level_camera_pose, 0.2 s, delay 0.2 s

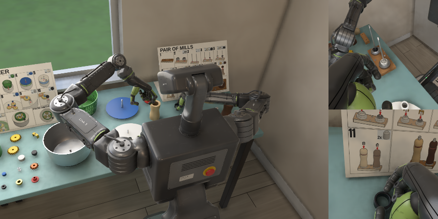R 139 1073 1212, -42 90 7, 17 0 98, 15, tips 17 25 107, 17 67 108, 6 44 68, -9 40 61, -21 40 55. L -38 860 962, 7 90 -42, -98 -1 -19, 26, tips 17 -19 106, 16 -75 108, 6 -44 74, -10 -40 66, -21 -39 59. Base. Camera 1079, 4 67 74, 100 -6 0
R535768553458590507517500598015t500500500i500500500m500500500r500500500l500500500 L491715490507590458402499481026t500500500i500500500m500500500r500500500l500500500 B500500500

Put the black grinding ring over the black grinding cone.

R535767553457590506516500599000t500505498i501493497m500500496r499501497l500501498 Li500500499
